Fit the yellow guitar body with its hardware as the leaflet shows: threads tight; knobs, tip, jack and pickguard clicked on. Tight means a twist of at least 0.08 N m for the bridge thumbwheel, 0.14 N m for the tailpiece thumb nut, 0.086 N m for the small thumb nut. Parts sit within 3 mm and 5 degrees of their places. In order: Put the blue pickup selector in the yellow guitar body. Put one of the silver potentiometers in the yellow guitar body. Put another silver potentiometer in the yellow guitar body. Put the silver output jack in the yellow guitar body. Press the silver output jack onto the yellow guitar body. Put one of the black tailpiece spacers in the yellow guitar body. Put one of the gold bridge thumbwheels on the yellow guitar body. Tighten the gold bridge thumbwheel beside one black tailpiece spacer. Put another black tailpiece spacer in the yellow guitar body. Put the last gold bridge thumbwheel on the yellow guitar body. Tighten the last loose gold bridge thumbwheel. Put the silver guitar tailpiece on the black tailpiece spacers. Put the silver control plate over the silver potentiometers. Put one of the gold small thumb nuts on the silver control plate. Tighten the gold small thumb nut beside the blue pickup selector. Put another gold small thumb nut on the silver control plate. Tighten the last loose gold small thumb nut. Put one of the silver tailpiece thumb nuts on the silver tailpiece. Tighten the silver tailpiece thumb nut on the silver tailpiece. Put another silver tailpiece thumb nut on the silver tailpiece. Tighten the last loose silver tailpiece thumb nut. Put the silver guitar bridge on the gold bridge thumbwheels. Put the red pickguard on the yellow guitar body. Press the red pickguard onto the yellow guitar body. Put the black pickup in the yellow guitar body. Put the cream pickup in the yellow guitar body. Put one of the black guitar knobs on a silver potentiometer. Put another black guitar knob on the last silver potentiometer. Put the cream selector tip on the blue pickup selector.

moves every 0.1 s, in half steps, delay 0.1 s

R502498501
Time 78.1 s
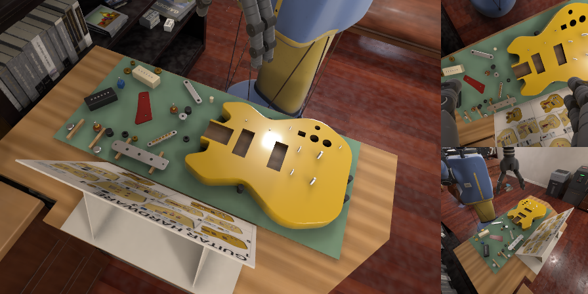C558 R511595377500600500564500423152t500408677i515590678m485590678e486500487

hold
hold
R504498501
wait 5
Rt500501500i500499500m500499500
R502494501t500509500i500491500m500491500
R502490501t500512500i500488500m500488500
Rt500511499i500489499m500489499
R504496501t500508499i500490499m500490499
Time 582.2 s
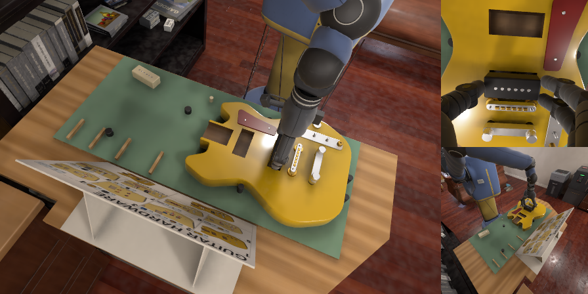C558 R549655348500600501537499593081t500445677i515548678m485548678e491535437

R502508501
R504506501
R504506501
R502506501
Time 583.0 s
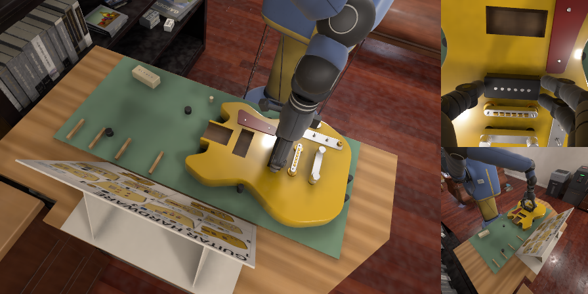C558 R549659348501600501537499593081t500445677i515548678m485548678e490538435

R504506501
R504506501
hold
R502498501
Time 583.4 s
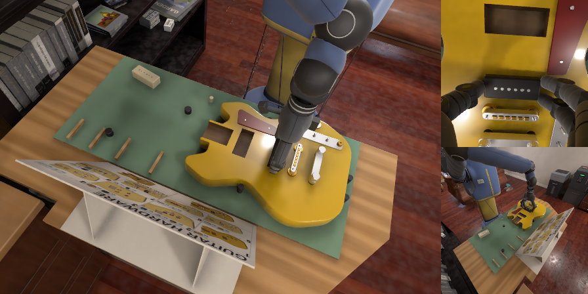C558 R549660349501600501537499593080t500445677i515548678m485547678e490539435

hold
hold
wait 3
R502496501500500500500t500514499i500489499m500489499
R502498501500498500500t500506500i500496500m500495500
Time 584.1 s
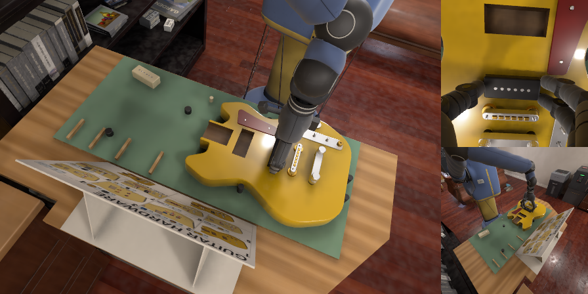C558 R549660349501600501537499593081t500444677i515548678m485547678e490539435

Rt500499500i500501500m500501500
R504496501t500498500i500502500m500502500
R504492501500502500500t500497500i500503500m500503500
R502488501t500497500i500504500m500504500
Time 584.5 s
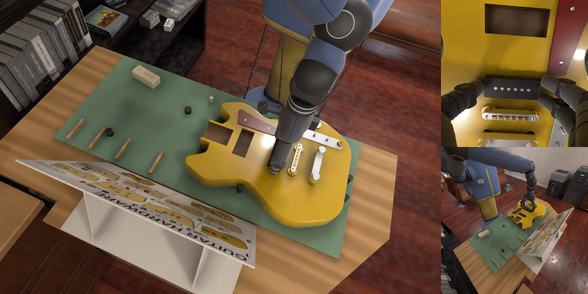C558 R549660349501600501536499593085t500442677i515550678m485549678e490539435

R502480501t500496500i500507500m500507500
R501474503t500499500
R486472514t500502500
R465474528500502500500
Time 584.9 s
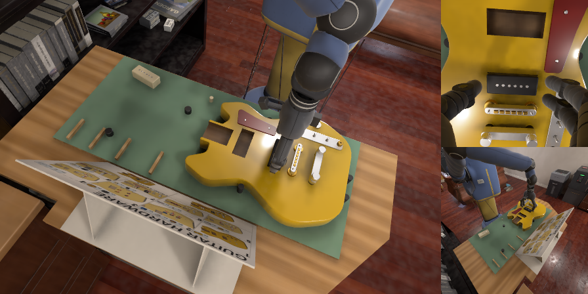C558 R549656349501600501537499593094t500439677i515556678m485556678e490537436

R437482548500504500500
R418490564500506500500e427490561
R404494574500508500500e420490571
R403496576500508500500e420494576
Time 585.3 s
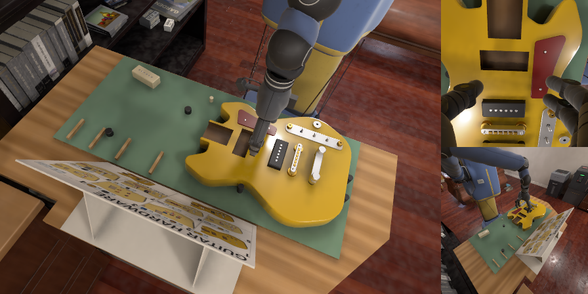C558 R534653360501600500540499592093t500441677i515556678m485556678e479534446

R403498576502506501500
R406498573502506501500
R402498574501506503500
R401498576501506503500e436502586
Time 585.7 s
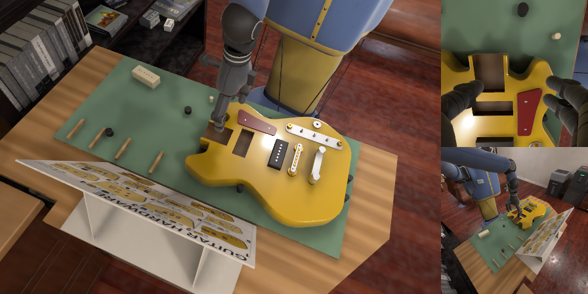C558 R513653375501600500545500590093t500441677i515557678m485556678e462533464

R404498574502506501500e442500588
R404496574502508501500e443504590
R404496574502508501500e445508591
R404498574502506501500e449512590
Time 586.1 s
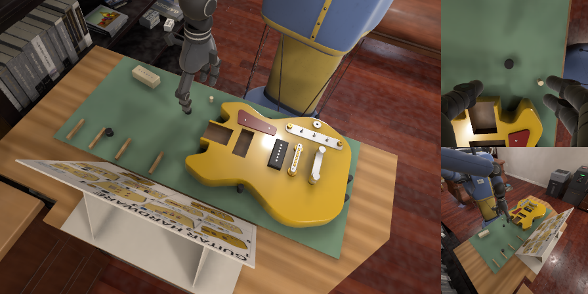C558 R492653391501600500549500587093t500441677i515557678m485556678e448533483

R404498574501506503500e455512592
R402498574501508503500e459514594
R404500574502508501500e461516592
R406508573502506501500e463522587
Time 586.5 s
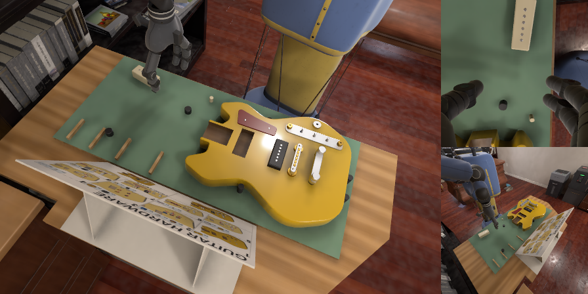C558 R471653407501600500553500585093t500441677i515557678m485556678e438535504

R421530561501506503500e465532568
R438552548501506503500e470540544
R465556528
R488544509
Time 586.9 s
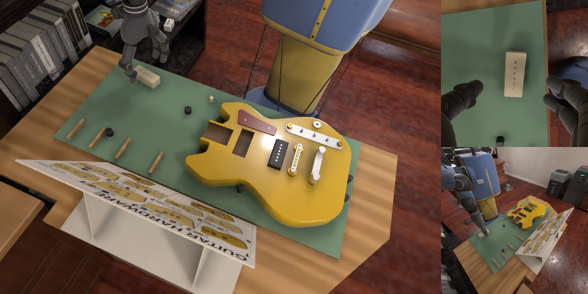C558 R455661419501600500557499582093t500441677i515557678m485556678e431541519

R502522501
hold
R504496501
hold
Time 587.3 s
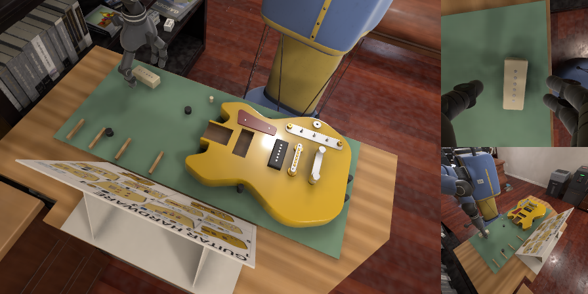C558 R454666419500600501557499582093t500441677i515557678m485556678e429545519

Rt500505500i500496500m500496500
Rt500512497i500488497m500488497
Ri500488496m500488496
Rt500511492i500488490m500488490
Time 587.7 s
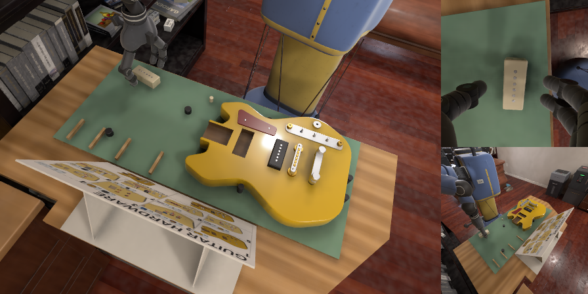C558 R454666419500600500557499582077t500450675i515549677m485549677e429545519

Rt500511488i500486484m500487484
Rt500511489i500495495m500495495
Rt500506498i500500502m500500502
Rt500496503i500499496m500499496
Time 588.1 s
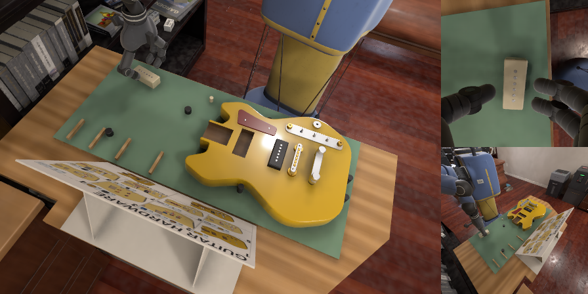C558 R454666419500600500557499582050t500464663i515536666m485536666e429544519

Rt500497499
Rt500500494
Rt500504493i500499498m500499498
Rt500503499i500498499m500498499
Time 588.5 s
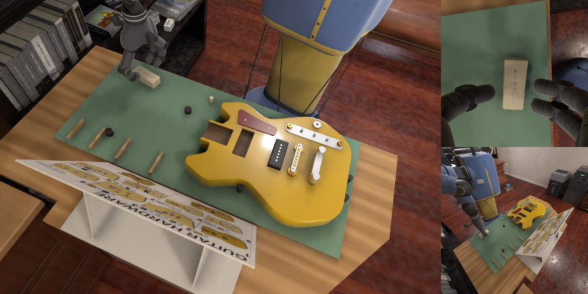C558 R454666419500600500557499582049t500463661i515534660m485534660e429544519

Rt500500501i500499500m500499500
Rt500500502i500498500m500498500
Rt500505498i500496499m500495499
Rt500501498i500499500m500499500
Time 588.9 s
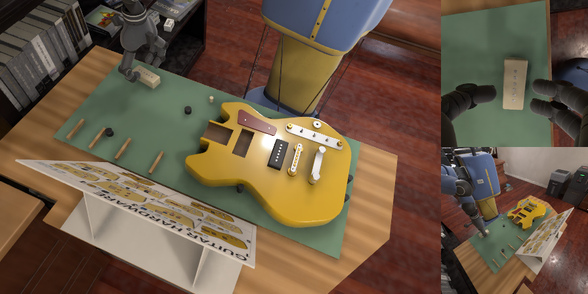C558 R454666419500600500557499582045t500464661i515532660m485532660e429544519

R502498501t500500498i500502500m500502500
R501510503500502500500
R503522503
R503528503497502501500
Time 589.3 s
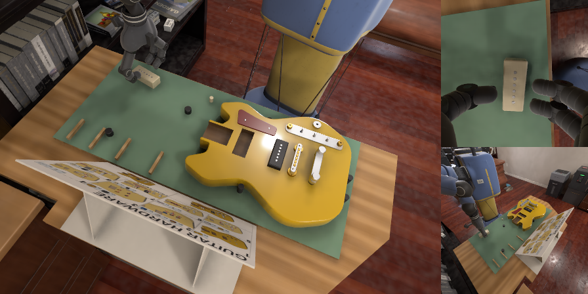C558 R454668420500600501557499582045t500465659i515533660m485533660e429545519

R502524501
R504514501
hold
hold
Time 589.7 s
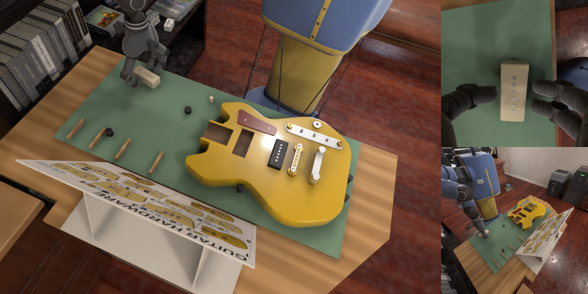C558 R454673420500600500558500581045t500465659i515533660m485533660e428548519

R502496501
Rt500502500i500496500m500496500
Rt500503500i500495500m500495500
R502498501500498500500t500505500
Rt500506500i500495500m500495500
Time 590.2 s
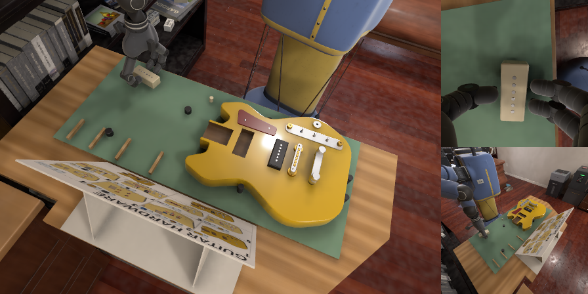C558 R454672420500600499558501582039t500467659i515529660m485529660e428548519

R502496501500500500500i500495500m500495500
Rt500499499i500495500m500495500
R502496501t500499499i500501500m500501500
Rt500503498i500498499m500498499
Rt500508497i500496498m500496498
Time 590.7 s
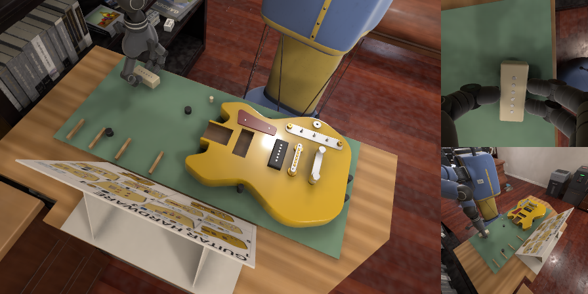C558 R454672420500600499557500582033t500469659i515525660m485525660e428548519

Rt500509497i500493497m500493497
hold
R502494501t500508497i500492497m500492497
R503490499
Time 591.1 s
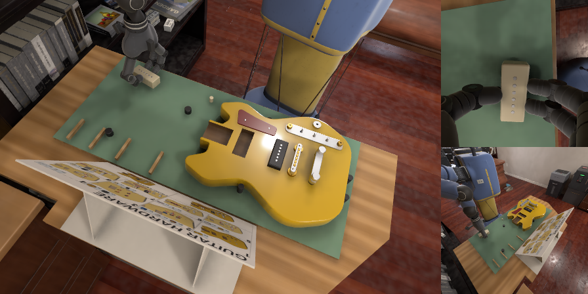C558 R454672420500600499557500582030t500472658i515525659m485525660e428548519

R503484499e504492499
R502480501
R504474501
R504472501
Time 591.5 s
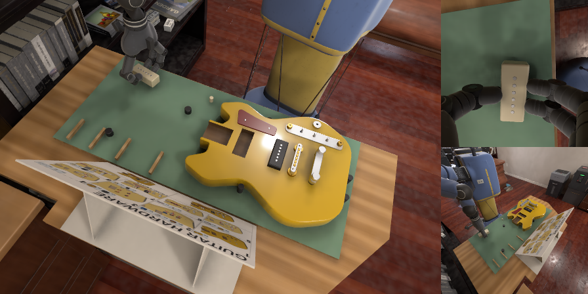C558 R453670420500600499557500582030t500472658i515525659m485525659e428547519

R503480499
R503490499
hold
hold
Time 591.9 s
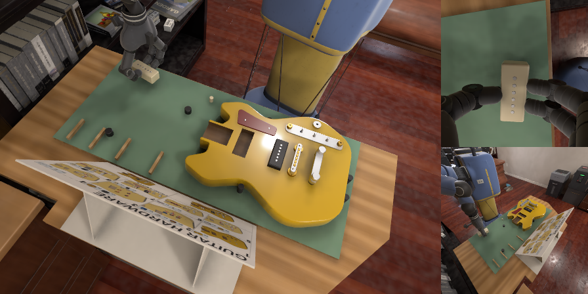C558 R454667420500600499557500582030t500472658i515525659m485525659e429545520

R508470496502506501500
R517446489502512501500
R544442465500526500500e520472467
R573454439500540500500e525476435
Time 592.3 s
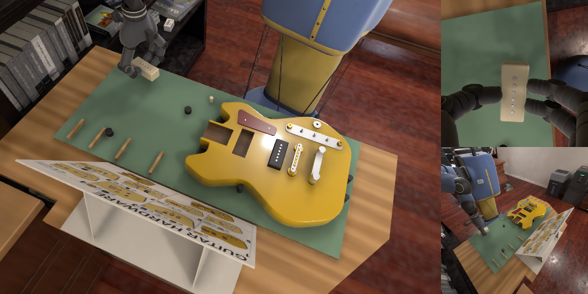C558 R455662419500600500561500579030t500472658i515525659m485525659e430543520

R591472422500546500500e531484407
R598490416500548500500e532496397
R599498418500550500500e535502396
R599496418500550500500e537508396
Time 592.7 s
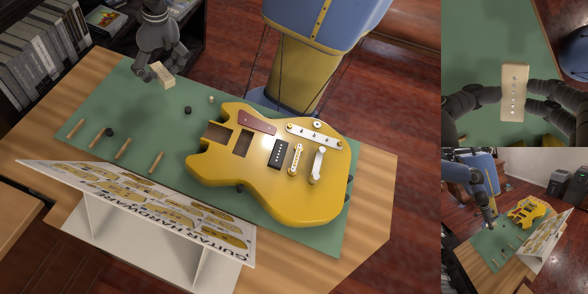C558 R472656404500600500582500557030t500472658i515524659m485525659e437538502

R601496419500548500500e540510398
R599498418498548499500e543512401
R597498417498548499500e547514402
R597498417498550499500e553516402
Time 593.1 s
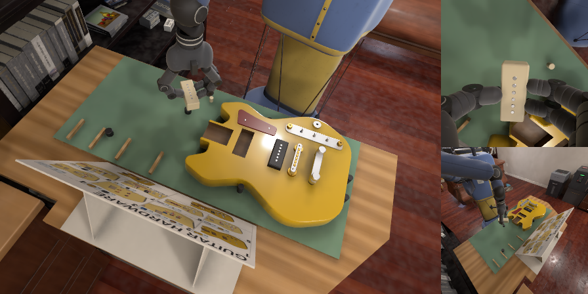C558 R492656386499600501597500524030t500472658i515524659m485525659e447539480

R596498419500548500500e565506406
R598496420498548499500e578490411
R596498421497546501500e577496415
R587502429497544501500e566514421
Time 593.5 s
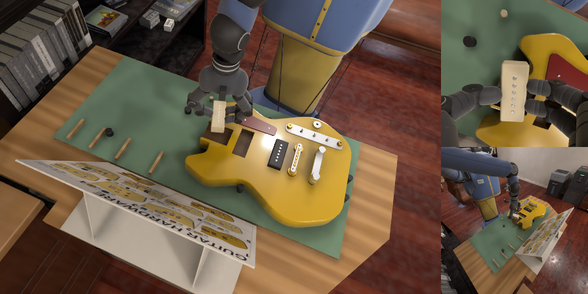C558 R512656369500600502599500488030t500472658i515524659m485525659e461539459

R563512448498532499500e542526441
R538516469498520499500
R517510487498510499500
hold
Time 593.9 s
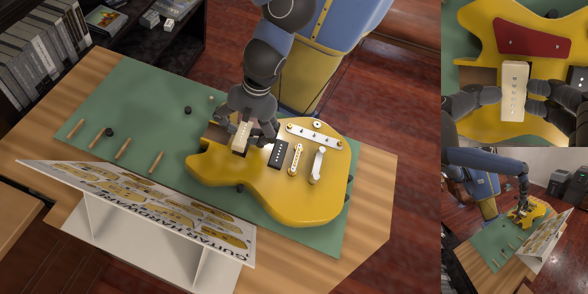C558 R526659357499600502593501464030t500472658i515524659m485525659e472541446

hold
hold
hold
R504500499
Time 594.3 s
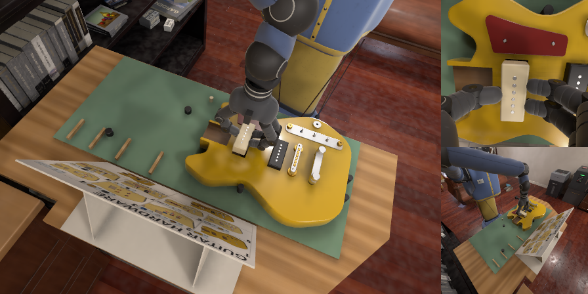C558 R526659357500600501593501463030t500472658i515524659m485524659e472542446

R506506500
R508506501500498500500
R506504500
hold
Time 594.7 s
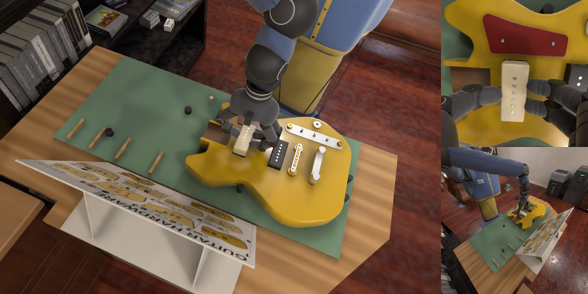C558 R527661356500600501593501463030t500472658i515524659m485524659e472543445

R502500501
R502502501
R502506501
R504506501
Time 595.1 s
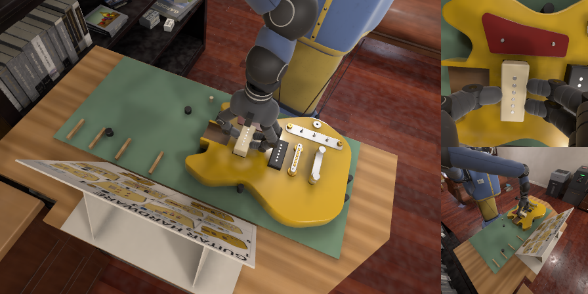C558 R527661356500600501593501463030t500472658i515524659m485524659e472544445

R504508501
R504508501
R504508501
R504508501
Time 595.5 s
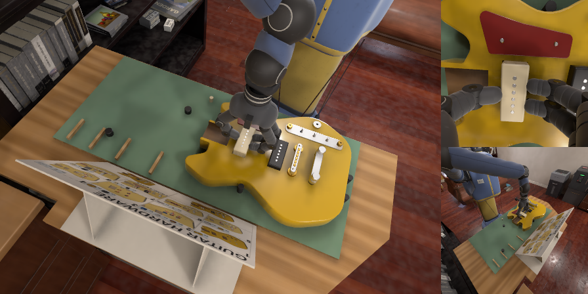C558 R527664356500600501593501463030t500472658i515524659m485524659e472545444

R502508501
R502506501
hold
R504496501
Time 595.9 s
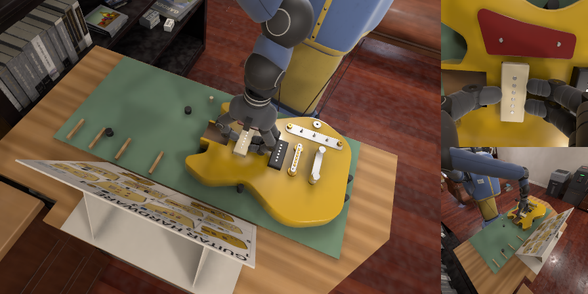C558 R527666356500600501593500463030t500472658i515524659m485524659e471546444

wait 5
R504498499t500505499i500496499m500496499
Rt500501500i500499500m500499500
Rt500499500i500501500m500501500
R502496501t500498500i500503500m500503500
R502494501t500497500i500504500m500504500
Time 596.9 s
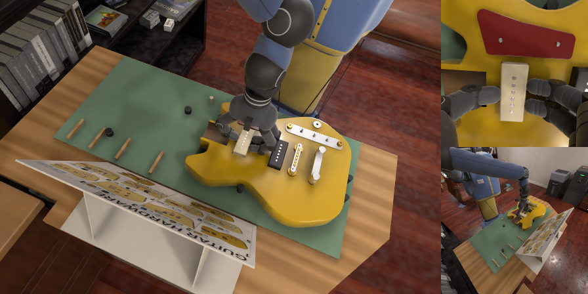C558 R527665356500600501593501463033t500470659i515525660m485525660e471546444

R502488501
R502480501
R501472503i500502500m500502500
R489472513
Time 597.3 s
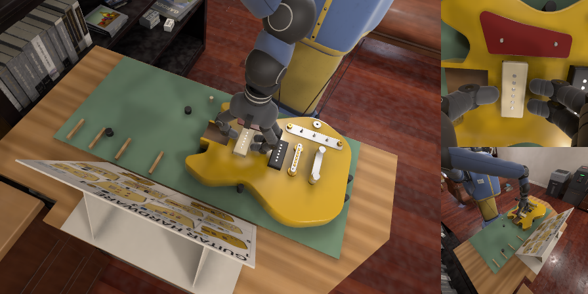C558 R527663356500600501593501463038t500468659i515529660m485529660e471545445

R472476526500498500500
R445482547500496500500m500501500
R425488563500496500500e443488567
R415494572500496500500e435492577
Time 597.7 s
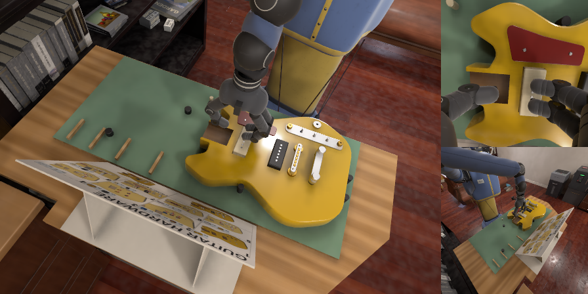C558 R518658363500600500594500465040t500467659i515530660m485530660e466542451

R412496575500494500500e433498582
R410500576e434502585
R413504573500496500500e439506582
R424520566502494501500e446516570
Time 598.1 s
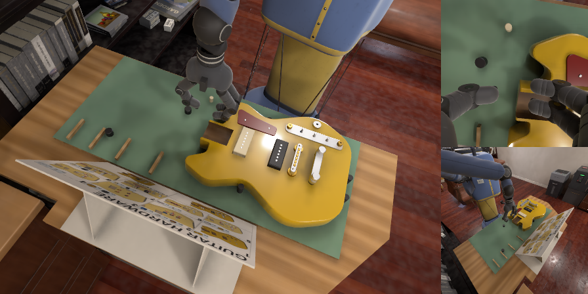C558 R499658379500600500595500468040t500467659i515530660m485530660e452541470

R436538556e454526552
R463546534502498501500e470530525
R486542514500498500500
R499526502t500501500
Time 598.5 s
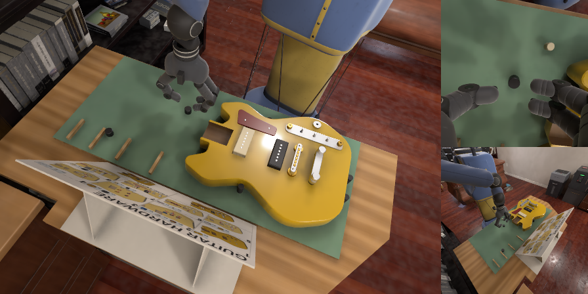C558 R488667389501600500596499471040t500467659i515530660m485530660e442544481

R502506501
hold
hold
Rt500504500i500496500m500496500
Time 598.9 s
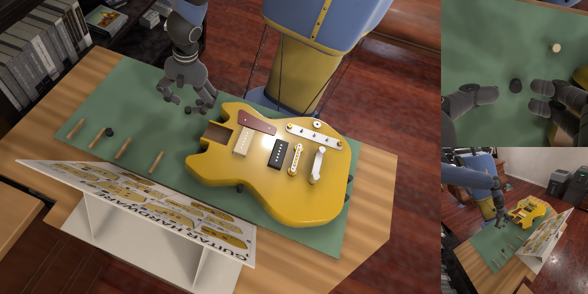C558 R487669389500600500596500471040t500468659i515530660m485530660e441547481

Rt500505500i500495500m500495500
Ri500495500m500495500
Rt500503500i500495500m500495500
R504506501t500502500i500495500m500495500
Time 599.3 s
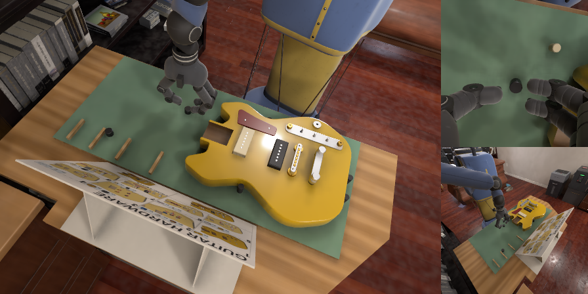C558 R487669389500600500596500471030t500473659i515525660m485526660e441547481

R504516501t500503500
R504522501501500503500t500503500
R504518501t500500499
R504508501t500503498i500497499m500497499
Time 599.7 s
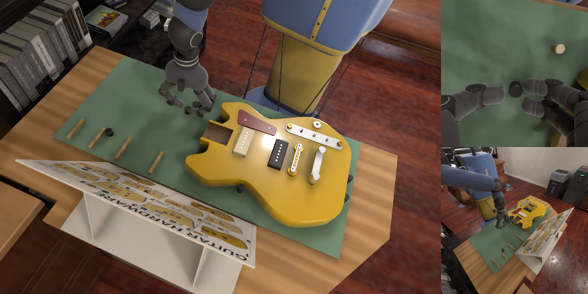C558 R488673389500600500596501472023t500476659i515521660m485521660e441548480

Rt500501500i500499500m500499500
Rt500504499i500497499m500497499
Rt500500501i500501501m500501501
R502498501t500503501i500497501m500497501
Rt500504501i500496501m500496501
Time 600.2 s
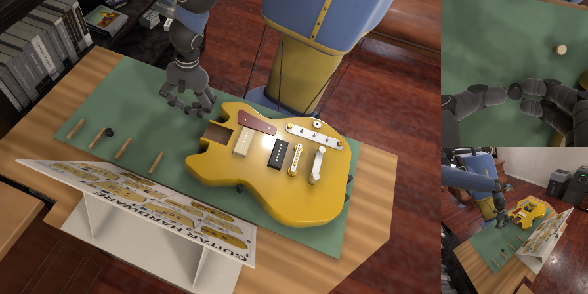C558 R488673389499600500596501471018t500478658i515519659m485519659e441549480

R502498501t500505500i500495500m500495500
R502498501t500504500i500495500m500495500
Rt500504500i500495500m500495500
Rt500499500i500495500m500500499
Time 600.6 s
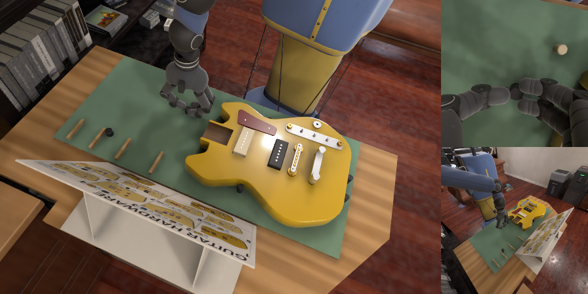C558 R487674389499600500596501472009t500483659i515514660m485515660e441549480

R502500501500498500500i500494499m500500499
R502500501500500500500t500502498i500498498m500497498
Rt500506497i500497497m500495498
Rt500508496i500495496m500493497
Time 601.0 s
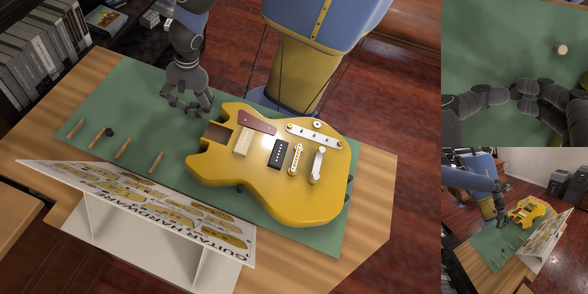C558 R487674389500600500596501472008t500482658i515512661m485514660e441549480

Rt500508496
R502496501t500509496i500493496m500492496
R502492501
R503486499t500508496m500491496
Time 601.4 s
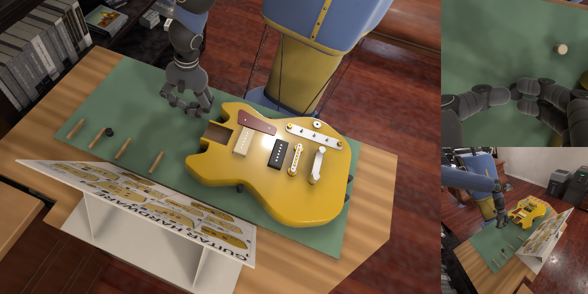C558 R487674389500600500596501472008t500483658i515512660m485515660e441549480

R503480499
R504474501
R504474501e502488507
R502482501e503490503
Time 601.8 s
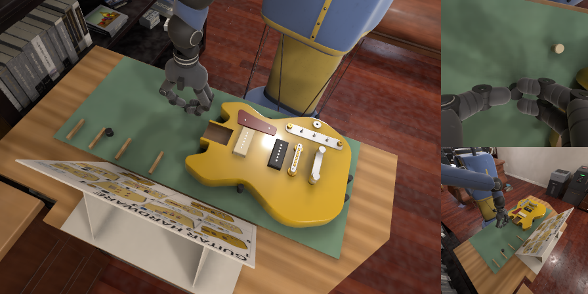C558 R487670389500600500596501471007t500484658i515512661m485515661e441548481

R503492499
hold
hold
R504470501500498500500
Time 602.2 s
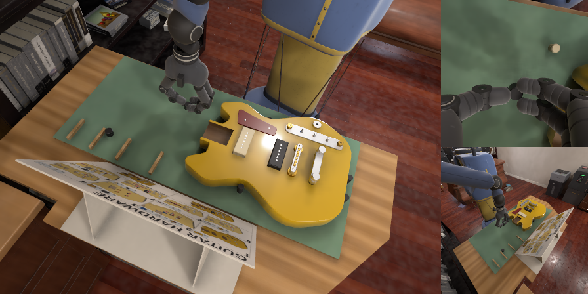C558 R487668389499600500596501472007t500484658i515512661m485515661e442546481

R511444500500494500500
R540426489501480498500
R573430479501464498500e541456474
R602452468501456498500e551462452
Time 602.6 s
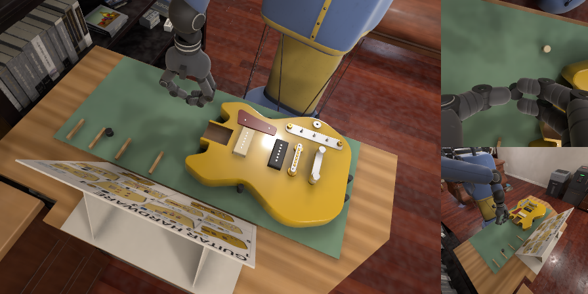C558 R490659388500600500597500478007t500484658i515512661m485515661e444541482

R618476465501456496500i500493496m500490494e554478438
R623492465501454496500e554490430
R621496464499454496500e554494430
R621496464499456496500e556496431
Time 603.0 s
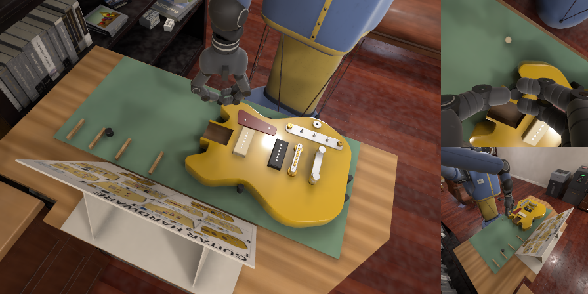C558 R513653381502600501599498510007t500483658i515512661m485515661e456534470

R621498464498456495500e562496433
R625498464498454495500e566498434
R625498465498454495500e569498435
R623498465498456495500e571500438
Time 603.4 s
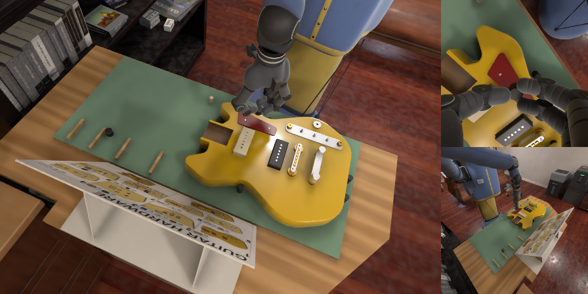C558 R535653375504600501592496538007t500483658i515512661m485514661e470532455

R618498465498456495500e572500440
R616500467498458495500t500507497e573502443
R606504470497462497500
R580510477497470497500
